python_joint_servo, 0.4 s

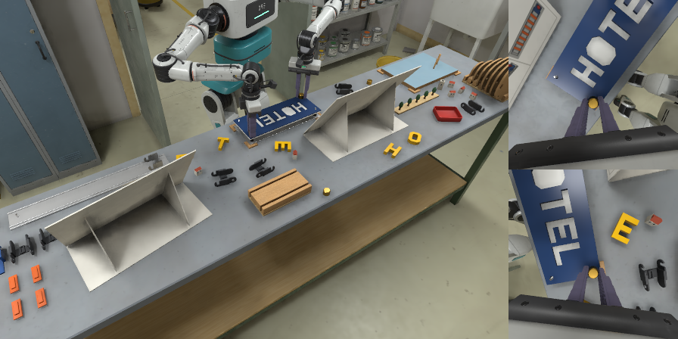R joints 64 76 -67 112 83 -90 164, 395 -384 55, 0 0 -100, 78 -63 0, 24. L joints 93 5 -100 90 -87 81 -163, 409 -43 55, -1 0 -100, -92 -39 0, 24. Torso joints 385. Base. Camera 1074 -1222 940, -44 55 -71, 79 62 -1
right.servo_j([1.110, 1.326, -1.162, 1.954, 1.453, -1.577, 2.860])
right.gripper.move(0.024)
left.servo_j([1.621, 0.090, -1.738, 1.565, -1.514, 1.411, -2.845])
left.gripper.move(0.024)
torso.move(0.385)
base.move(0.000, 0.000, 0.000)

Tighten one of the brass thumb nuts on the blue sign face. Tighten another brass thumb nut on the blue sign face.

right.servo_j([1.111, 1.324, -1.163, 1.954, 1.452, -1.576, 2.850])
right.gripper.move(0.039)
left.gripper.move(0.039)
